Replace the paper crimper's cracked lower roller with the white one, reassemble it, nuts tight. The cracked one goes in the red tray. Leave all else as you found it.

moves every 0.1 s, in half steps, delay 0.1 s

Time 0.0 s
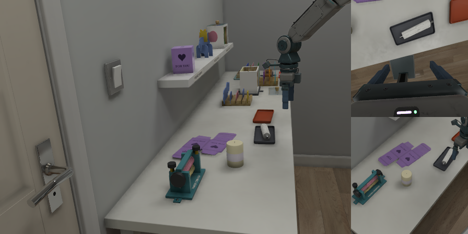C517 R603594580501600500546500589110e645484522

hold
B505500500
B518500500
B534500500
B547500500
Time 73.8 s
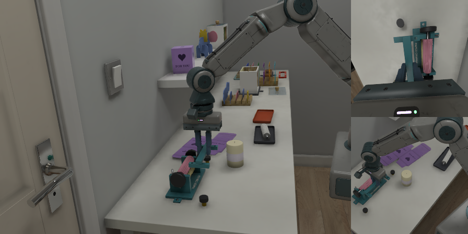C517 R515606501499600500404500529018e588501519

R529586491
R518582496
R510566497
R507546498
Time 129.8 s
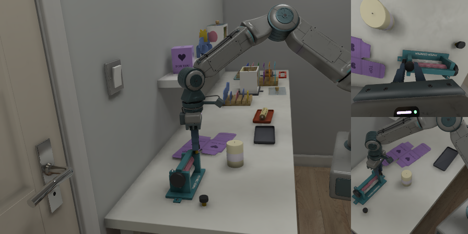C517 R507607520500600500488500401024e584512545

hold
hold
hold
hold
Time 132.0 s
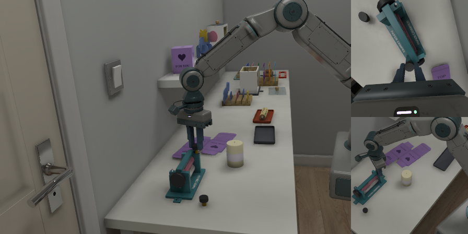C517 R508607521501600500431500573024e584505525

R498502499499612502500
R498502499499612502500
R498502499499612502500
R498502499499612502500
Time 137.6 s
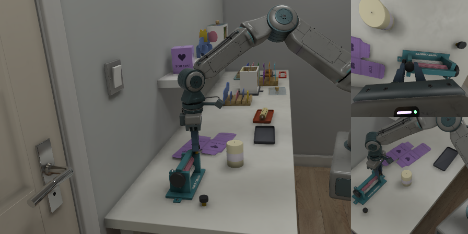C517 R507608520500600500489500401024e584513546

hold
hold
R500500500500528500500
R500500500499558502500
R500500500499586502500
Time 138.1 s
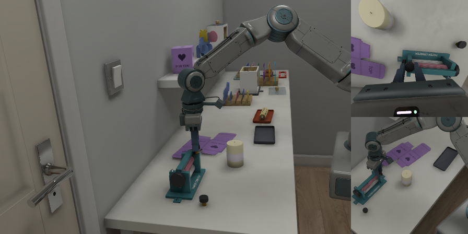C517 R507608520500600500483500401024e584513545

R500500500500604500500
R500500500499612502500
R500500500499614502500
R500500500499614502500
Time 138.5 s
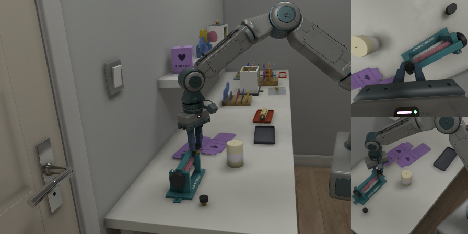C517 R507608521500600500424500435024e584509539

R500500500499616502500
R499500497499616502500
R499498497499614502500
R498498499499614502500
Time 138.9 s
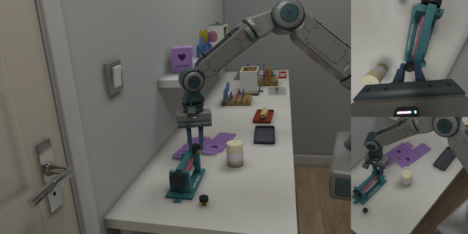C517 R508608521501600500401501512024e584507532

R498498499499614502500
R498498499499614502500
R498498499499614502500
R496498499499616502500
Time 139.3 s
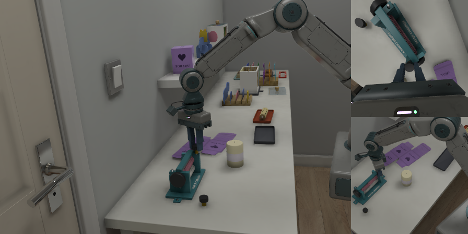C517 R508608521501600500440501580024e584505525

R496498499499616502500
R496498499499614502500
R496498499499614502500
R496498499499614502500
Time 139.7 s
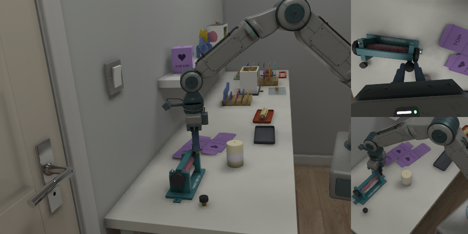C517 R508608520501600500518500598024e583505518

R498498499499614502500
R497498501499614502500
R497498501499614502500
R497498501500616500500
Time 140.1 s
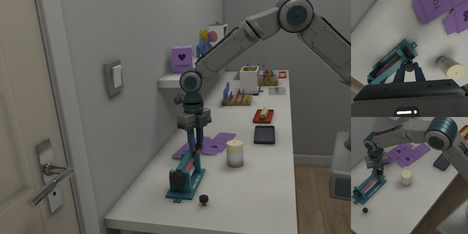C517 R508608520501600500584500554024e583505511

R498498499500616500500
R498498499500614500500
R498498499500614500500
R500498500500614500500
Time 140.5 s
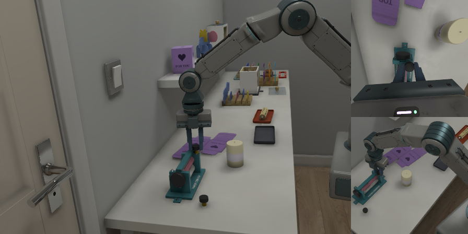C517 R508608520500600500597500476024e583506504

R500498500500614500500
R500498500500614500500
R500498500500612500500
R500498500500592500500e495512466
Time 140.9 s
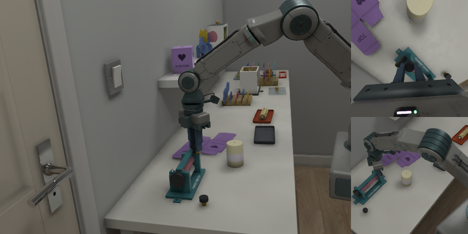C517 R507608520500600500549500413024e582508497

R500498500500566500511
hold
R500498500500502500500
R502500501500474500500
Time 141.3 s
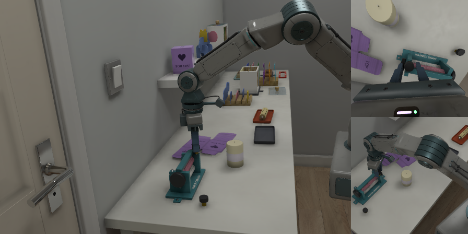C517 R507608520500600500502500400035e581510492

R500500500500450500500
R502500501500422500500
R502500501500398500500
R502500501500388500500
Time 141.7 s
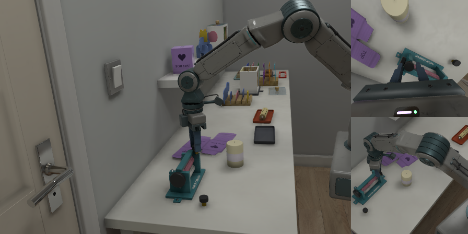C517 R507608520500600500534500406035e582508495

R500500500500386500500
R500500500500386500500
R500500500500384500500
R499500502500384500500
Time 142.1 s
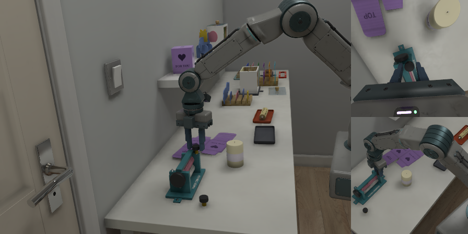C517 R507608520500600500591500460035e582506503

R499500502500386500500
R500500500500386500500
R500498500500386500500
R502498501502386501500
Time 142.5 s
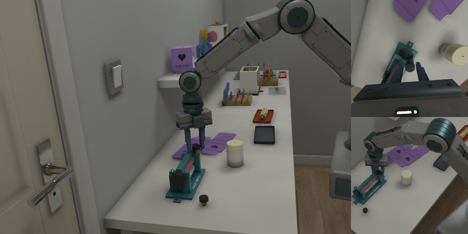C517 R507608520500600500592500539035e583505510

R500500500502386501500
R500500500500386500500
R500500500500386500500
R501500503500386500500
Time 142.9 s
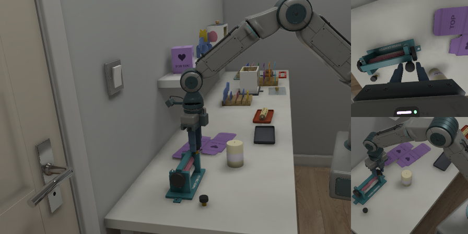C517 R507608520500600500534500594035e584504516

R502500501500384500500
R500500500500384500500
R500500500502386501500
R500500500502386501500
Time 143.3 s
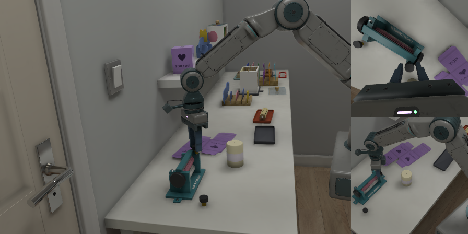C517 R507608520500600499454500589035e584505524

R500500500502386501500
R499500502500386500500
R502500501500386500500
R502500501500386500500
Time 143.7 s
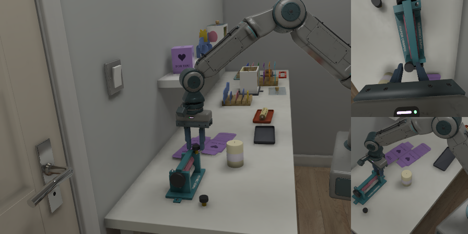C517 R507608520500600500404500528035e584506531

R500500500502386501500
R500500500502386501500
R500500500502384501500
R502500501501384498500
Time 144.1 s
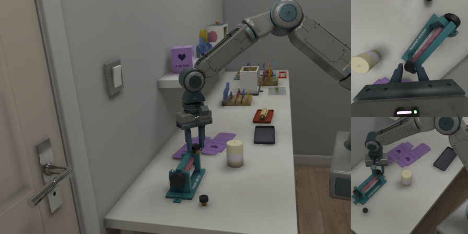C517 R507608520500600500414500449035e584508538

R500500500501390498465
R500500500500410500500
R500500500500434500500
R500500500500462500500
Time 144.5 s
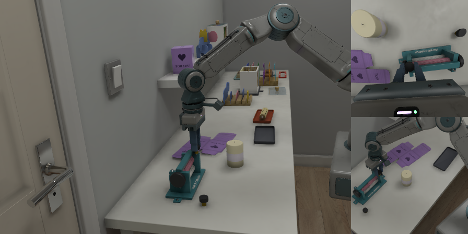C517 R508608520500600500472500404024e584512544

hold
hold
hold
hold
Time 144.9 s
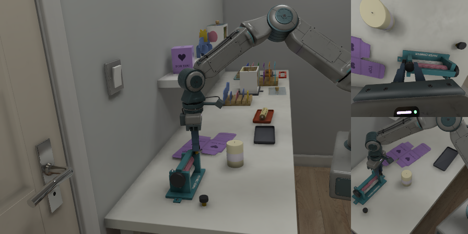C517 R508608520500600500489500401023e584513546

hold
R499500502499528502500
R499500502499558502500
R500500500499586502500
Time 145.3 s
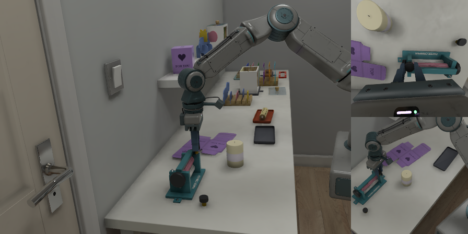C517 R508608520500600500476500403024e584512545

R498500499499604502500
R498500499499612502500
R498500499499614502500
R498500499499614502500
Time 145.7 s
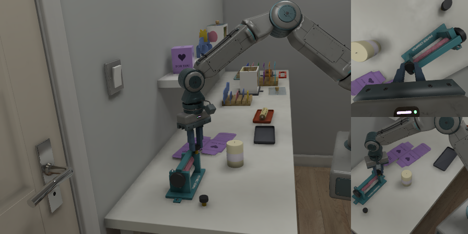C517 R508608520501600500418501443024e584509539

R498500499499614502500
R498500499499614502500
R498500499499616502500
R498500499499616502500
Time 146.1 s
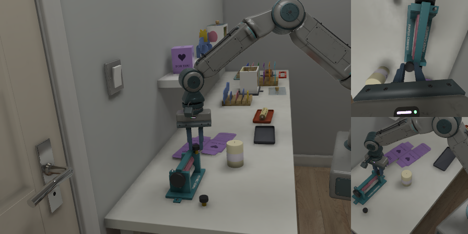C517 R508608520501600500402501521024e584507532

R498500499499614502500
R498500499499614502500
R498500499499614502500
R498500499499614502500
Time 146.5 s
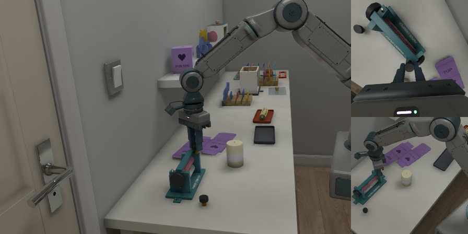C517 R508608520501600500449501586024e584505525

R498500499499614502500
R498498499499616502500
R498498499499616502500
R498498499499614502500
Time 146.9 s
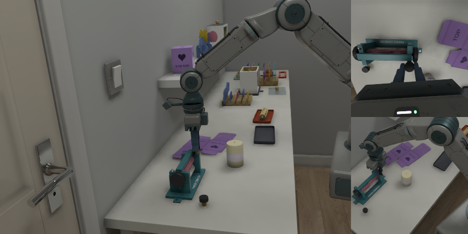C517 R508608520501600500528500596024e583505518

R498498499499614502500
R498498499499614502500
R498498499499614502500
R498498499499614502500
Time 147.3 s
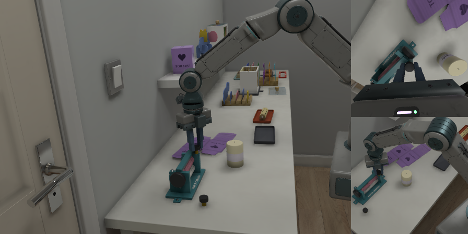C517 R508608521501600500589499545024e583505511

R498498499499614502500
R498498499499614502500
R498498499499616502500
R498498499499616502500
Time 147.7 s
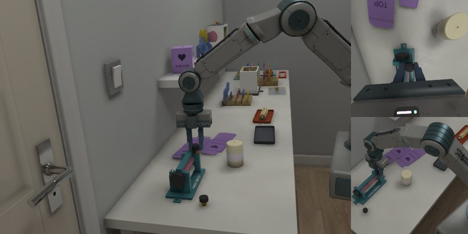C517 R508608521501600500594499466024e582506504

R498498499499614502500
R498498499499614502500
R499498497499610502500
R499498497499592502500
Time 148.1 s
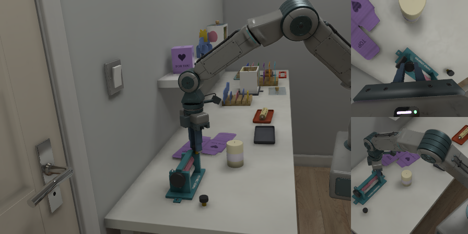C517 R508608521500600500540500408024e582508497

R499498497499566502511
R498498499499532502500
R498498499499502502500
R501502503500474500500
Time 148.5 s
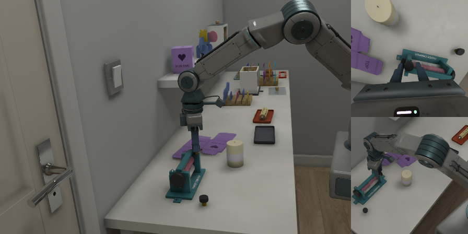C517 R507608520500600500502500400035e581509493

R502502501500450500500
R503500499500420500500
R502500501500398500500
R501500503500388500500
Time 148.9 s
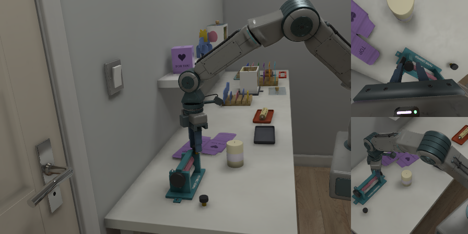C517 R507608520500600500543500410035e582508496

R499500502500384500500
R500500500502384501500
R500500500502384501500
R500500500500386500500
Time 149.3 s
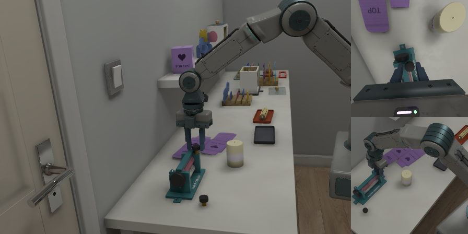C517 R507608520500600500595500470035e583506503

R500500500500386500500
R500500500500386500500
R502500501502384501500
R501500503502384501500
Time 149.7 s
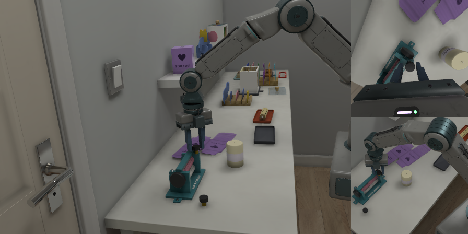C517 R507608520500600500587500549035e583505510

R500500500500384500500
R500498500501386498500
R500500500502386501500
R500500500502386501500
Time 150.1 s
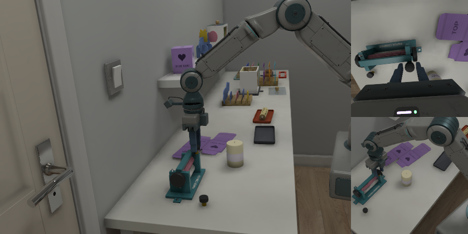C517 R507608520500600500523500597035e584504517

R500500500500384500500
R500500500500384500500
R502500501500388500465
R502500501502408501500
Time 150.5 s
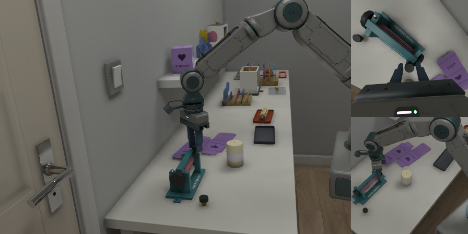C517 R507608520500600499444500583035e584505524

R500500500502432501500
R499500502502464501500
hold
R499500502502498501500
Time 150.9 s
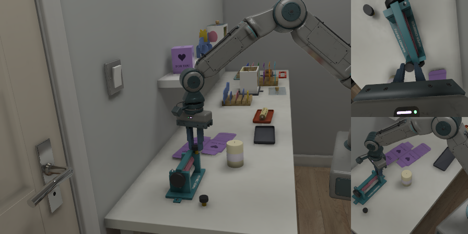C517 R508608520500600499416500554024e584506529

hold
hold
hold
R500500500500526500500
R500500500500554500500
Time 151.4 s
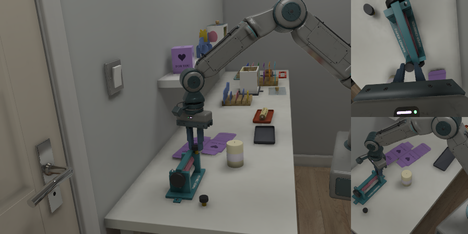C517 R508608520500600499415500553024e584506529

R500500500500566500500
R500500500500566500500
R500500500500566500500
R500500500500566500500
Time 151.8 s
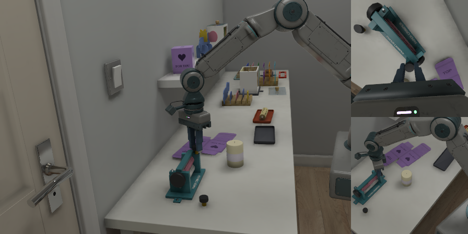C517 R507608520500600500444500583024e584505525

R500500500498566499500
R500500500498566499500
R500500500498566499500
R500500500498566499500
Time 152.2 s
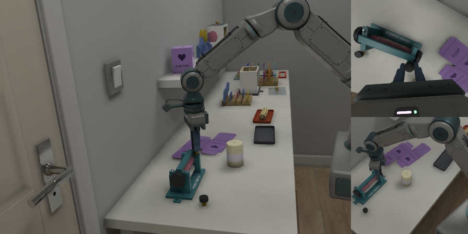C517 R507608520500600500488500599024e584504521

R500500500498566499500
R500500500498566499500
R500500500497564501500
R500500500497564501500
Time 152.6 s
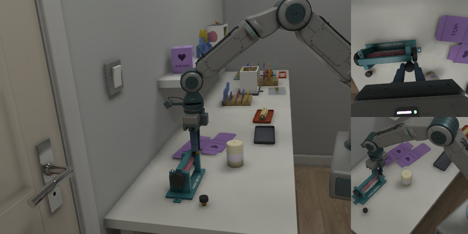C517 R507608521500600501535499594024e584504517

R501500498497566501500
R501500498497566501500
R499500497497566501500
R499500497497566501500
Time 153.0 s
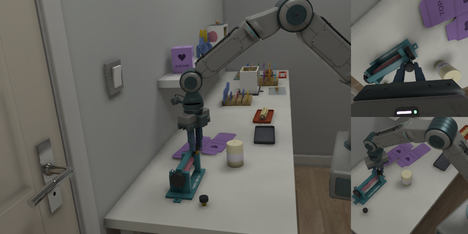C517 R508608521500600501573499568024e583505513

R499500497497566501500
R499500497497566503500e500502477
R499500497497564503500
R499500497497564503500
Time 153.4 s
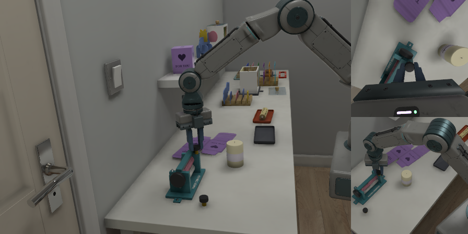C517 R508608521501600501596499527024e583505508

R499500497499566504500
R499500497499566504500
R499500497499566504500
R499500497499566504500
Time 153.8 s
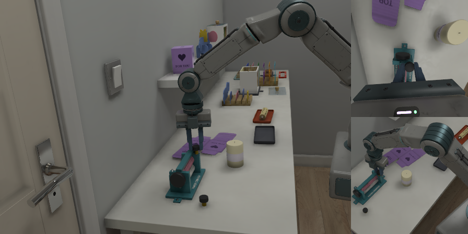C517 R508608521502600501598498480024e582506504

R499500497499566504500
R499500497500564504500
R499500497500564504500
R498500499500566504500
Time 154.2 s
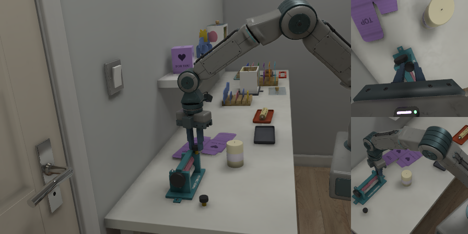C517 R508608521502600500578498438024e582507500

R496500499500566504500
R496500499500566504500
R497500497501566503500
R496500499503564503500
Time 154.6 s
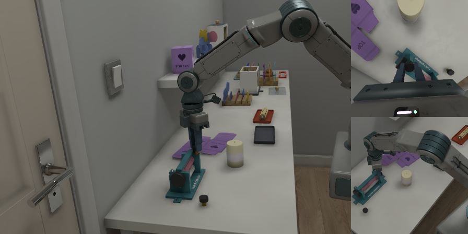C517 R508608521502600499541498409024e581509496

R496500499503554503500
R496500499503542503511
hold
R500500500504498501500
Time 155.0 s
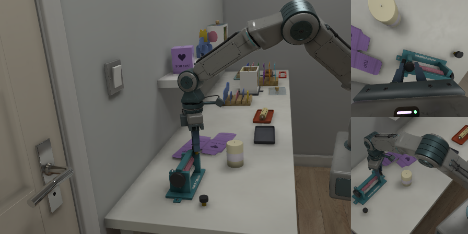C517 R507608520501600499503499400035e581510493

R501500503502474501500
R501500503500454500500
R501500503500428500500
R500500500500408500500
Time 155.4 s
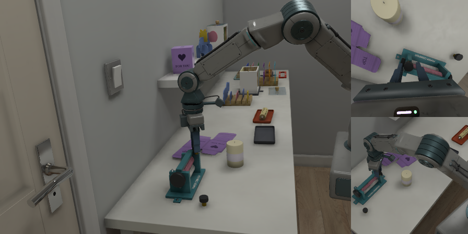C517 R507608520500600500517500402035e581509494

R500500500502398501500
R499500502501396503500
R502500501500396500500
R502500501500396500500
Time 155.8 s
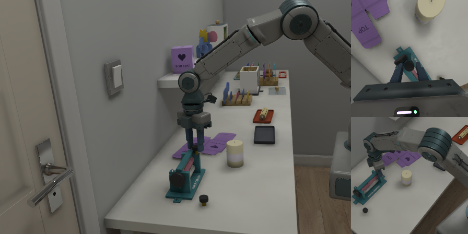C517 R507608520500600500576500435035e582507500

R500500500500396500500
R500498500500396500500
R499500502500396500500
R499500502500400500465
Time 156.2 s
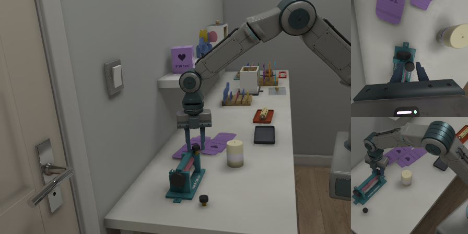C517 R507608520500600500600500504035e583505506

R500500500500418500500
R502500501502440501500
R498500499502466501500
hold
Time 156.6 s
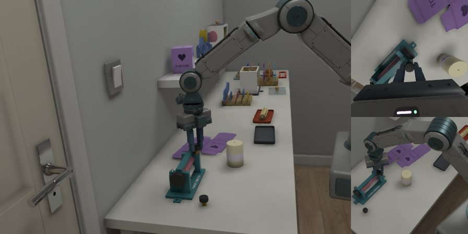C517 R508608521500600500581500559024e583505512

hold
hold
hold
R498500499499526502500
R498500499499554502500
